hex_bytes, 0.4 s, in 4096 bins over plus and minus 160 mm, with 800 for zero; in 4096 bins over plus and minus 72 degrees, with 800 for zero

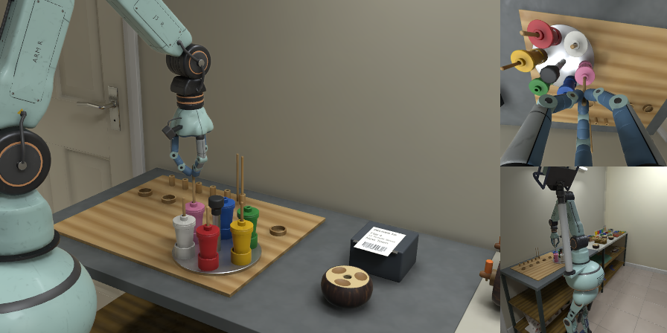R -126 484 1281, 2 100 1, -55 0 84, 3, tips 0 -9 146, 9 5 146, -9 4 146. Base. Camera 683, 0 35 94, 100 -1 0

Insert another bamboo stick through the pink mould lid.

8097F19E4800800800FFF800800800800800800800800800800800800
